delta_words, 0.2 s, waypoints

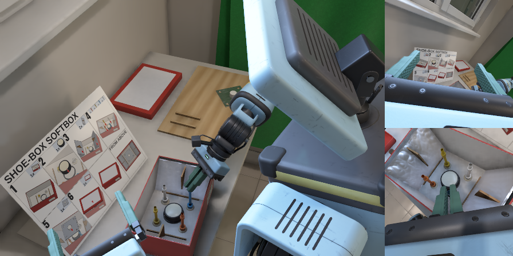R -5 920 729, -59 74 -33, -49 1 87, 6. L -169 555 373, -45 7 89, 86 -24 45, 110. Base. Camera 1027, 0 69 73, 100 0 0

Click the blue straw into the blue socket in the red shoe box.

R down 2 near 1 tipleft 1 close 6 L right 0 B500500500
